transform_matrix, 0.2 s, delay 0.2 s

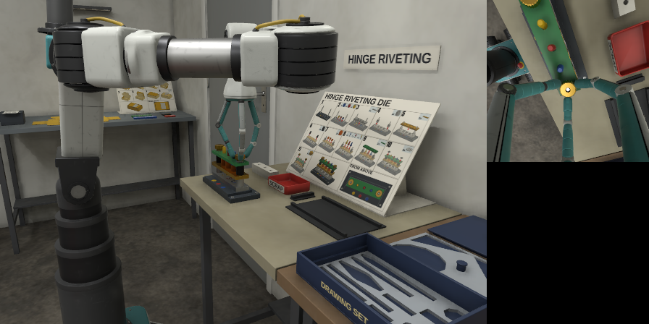R 403 -92 122, 0 0 -100, 66 -75 -1, 26, tips 0 -20 200, 16 10 200, -17 10 200. Base. Camera 28 -931 356, 40 88 -27, 91 -42 0
matrix: 0.748 0.664 -0.004 0.403 0.664 -0.748 0.004 -0.092 0.000 -0.005 -1.000 0.122; gripper: 0.026; thumb: 0.000 -0.020 0.200; index: 0.016 0.010 0.200; middle: -0.017 0.010 0.200
base: 0.000 0.000 0.000

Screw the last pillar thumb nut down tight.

matrix: 0.999 0.047 0.000 0.403 0.047 -0.999 0.002 -0.092 0.000 -0.002 -1.000 0.122; gripper: 0.006; thumb: 0.000 -0.004 0.194; index: -0.004 -0.001 0.192; middle: 0.003 -0.002 0.192
